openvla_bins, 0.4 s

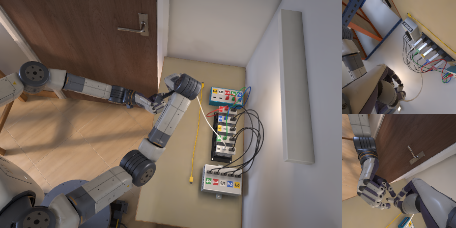R 9 -83 1078, 7 43 90, -45 -79 41, 0, tips 16 43 124, 17 53 125, 6 45 63, -10 43 56, -22 42 51. L -7 -65 1096, 91 -39 8, -40 -83 39, 10, tips 15 -29 124, 15 -65 125, 7 -43 73, -10 -40 66, -22 -40 59. Base. Camera 2000, 4 -40 -91

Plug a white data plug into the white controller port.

143 118 127 130 139 133 0 128 128 128 128 128 128 128 128 128 128 128 128 128 128 128 120 132 127 128 128 128 27 128 128 128 128 128 128 128 128 128 128 128 128 128 128 129 128 128 128
